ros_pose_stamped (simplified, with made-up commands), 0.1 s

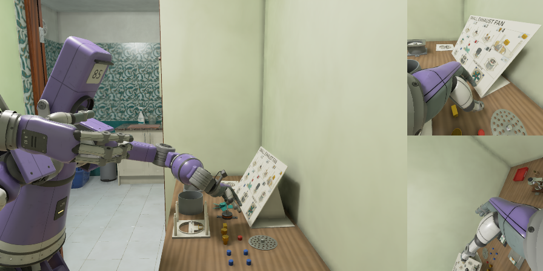R 427 -343 1379, 44 90 2, 84 -40 -36, 96, tips 15 -12 123, 21 106 124, 4 106 125, -13 107 122. L 615 321 969, 64 1 -77, 2 -100 1, 28, tips 15 -17 125, 15 -77 126, 6 -43 74, -10 -40 66. Base. Camera 716 -848 1455, -20 97 -16, 98 20 -1
right_pose: {position: {x: 0.4267, y: -0.3427, z: 1.3789}, orientation: {x: -0.650, y: -0.258, z: -0.526, w: 0.483}}
right_gripper: {position: 0.0960}
right_thumb: {thumb_x: 0.0149, thumb_y: -0.0120, thumb_z: 0.1231}
right_index: {index_x: 0.0211, index_y: 0.1056, index_z: 0.1242}
right_middle: {middle_x: 0.0039, middle_y: 0.1063, middle_z: 0.1253}
right_ring: {ring_x: -0.0125, ring_y: 0.1067, ring_z: 0.1216}
left_pose: {position: {x: 0.6147, y: 0.3208, z: 0.9690}, orientation: {x: 0.941, y: 0.013, z: 0.338, w: 0.000}}
left_gripper: {position: 0.0280}
left_thumb: {thumb_x: 0.0149, thumb_y: -0.0169, thumb_z: 0.1245}
left_index: {index_x: 0.0152, index_y: -0.0765, index_z: 0.1255}
left_middle: {middle_x: 0.0060, middle_y: -0.0433, middle_z: 0.0739}
left_ring: {ring_x: -0.0100, ring_y: -0.0402, ring_z: 0.0660}
base: {forward: 0.0000, left: 0.0000, turn_left: 0.000}

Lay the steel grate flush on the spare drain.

right_pose: {position: {x: 0.4270, y: -0.3428, z: 1.3786}, orientation: {x: -0.650, y: -0.258, z: -0.526, w: 0.483}}
left_pose: {position: {x: 0.6479, y: 0.2857, z: 0.9417}, orientation: {x: 0.938, y: 0.005, z: 0.347, w: 0.004}}
left_gripper: {position: 0.0279}
left_thumb: {thumb_x: 0.0153, thumb_y: -0.0163, thumb_z: 0.1245}
left_index: {index_x: 0.0152, index_y: -0.0764, index_z: 0.1255}
left_middle: {middle_x: 0.0057, middle_y: -0.0434, middle_z: 0.0740}
left_ring: {ring_x: -0.0099, ring_y: -0.0402, ring_z: 0.0661}
base: {forward: 0.0000, left: 0.0002, turn_left: 0.000}
